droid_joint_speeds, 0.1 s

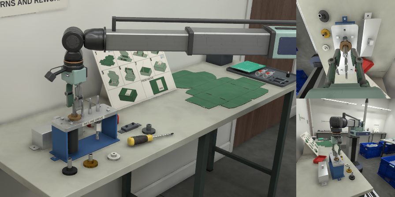R joints 41 90 249 249 0 -90 139, 773 -630 961, 0 0 -100, 0 -100 0, 29. Torso joints 704. Camera 1678 520 1581, -69 -62 -38, -68 73 5

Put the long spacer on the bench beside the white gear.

[0.00, 0.00, 0.000, 0.000, 0.00, 0.00, 0.00, 0.90, 0.000]
